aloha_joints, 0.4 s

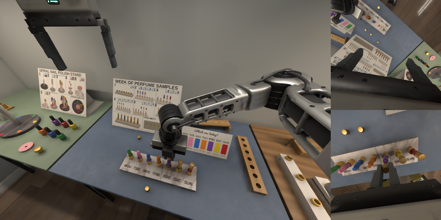R joints 88 27 -104 119 -99 78 115, 331 -62 132, 0 0 -100, -38 -92 0, 15. L joints 127 29 -96 83 -59 106 -123, 431 130 462, 0 0 -100, 0 100 0, 110. Torso joints 446. Base. Camera 124 -13 548, 76 -12 -64, -16 -99 0
[2.221, 0.508, -1.672, 1.446, -1.025, 1.851, -2.153, 1.00, 1.542, 0.479, -1.823, 2.068, -1.719, 1.354, 1.999, 0.14, 0.446, 0.000, 0.000, 0.000]

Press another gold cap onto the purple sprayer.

[2.221, 0.507, -1.672, 1.446, -1.025, 1.851, -2.153, 1.00, 1.495, 0.471, -1.855, 2.042, -1.779, 1.323, 1.998, 0.00, 0.446, 0.000, 0.000, 0.000]
